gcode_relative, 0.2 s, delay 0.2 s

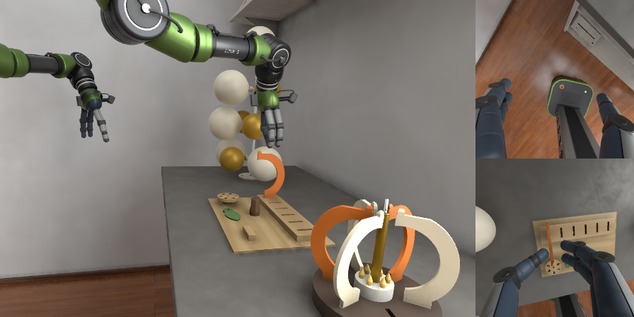R 668 -225 980, 5 -19 -98, -43 -89 16, 18, tips 0 -18 146, 12 17 147, -12 17 147. L 346 282 945, 10 -1 -99, 14 -99 2, 126, tips 0 75 145, 12 -74 147, -12 -74 147. Camera 44 -842 1098, 62 76 -19, 78 -63 5

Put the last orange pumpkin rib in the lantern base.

T1 G91 G1 X-0.6 Y0.1 Z-0.1 A0.0 B0.0 C0.0 S17.9
T2 G91 G1 X-0.4 Y-0.2 Z0.2
